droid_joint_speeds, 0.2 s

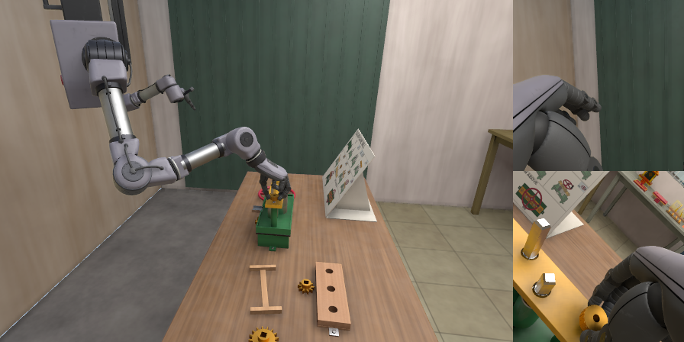R joints -4 34 110 16 -70 32, 467 -451 990, 0 0 -100, 94 -34 0, 22, tips 15 28 124, 22 65 125, 5 64 125, -12 43 56, -28 40 51. L joints -2 48 132 152 103 -77, 448 496 1171, 60 47 -65, 13 -86 -50, 96, tips 15 12 123, 26 -105 124, 5 -106 125, -16 -106 122, -40 -102 103. Torso joints 588. Base. Camera 16 -1247 1429, 41 84 -36, 90 -44 0

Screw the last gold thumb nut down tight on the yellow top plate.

[0.00, -0.06, -0.06, -0.04, 0.05, -0.04, 0.93, 0.000, 0.000, 0.000, 0.000, 0.000, 0.000, 0.000, 0.000, 0.000, 0.000, 0.000, 0.000, 0.000, 0.000, 0.000, 0.00, 0.01, 0.00, 0.01, 0.00, 0.01, 0.00, 0.000, 0.000, 0.000, 0.000, 0.000, 0.000, 0.000, 0.000, 0.000, 0.000, 0.000, 0.000, 0.000, 0.000, 0.000, 0.000, 0.000, 0.000, 0.00]
